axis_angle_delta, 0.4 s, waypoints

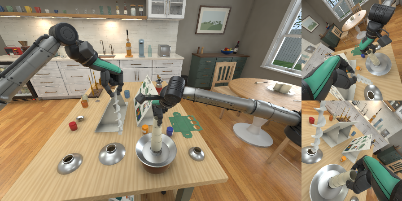R 532 -119 278, 0 -1 -100, 100 10 0, 17, tips 14 24 124, 15 68 125, 6 45 63, -10 43 56, -22 42 50. L 550 46 417, 2 -1 -100, -53 85 -2, 1, tips 15 -34 124, 16 -58 126, 7 -44 67, -10 -42 59, -21 -40 54. Base. Camera 124 -16 619, 86 -15 -49, -17 -99 1

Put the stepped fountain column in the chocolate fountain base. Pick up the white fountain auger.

right position: 0.0 -0.2 -0.7; rotation: 0.95 0.30 0.00 1.1; gripper: 0.2; thumb: 0.4 2.5 -0.8; index: 0.4 -2.5 -0.8; middle: 0.0 0.0 0.0; ring: 0.0 0.0 0.0; little: 0.0 0.0 0.0
left position: 0.0 0.0 0.0; gripper: 0.0; thumb: 0.0 -0.5 -0.1; index: 0.0 0.6 -0.2; middle: 0.0 0.0 0.0; ring: 0.0 0.0 0.0; little: 0.0 0.0 0.0
base: 0.0 0.0 0.0
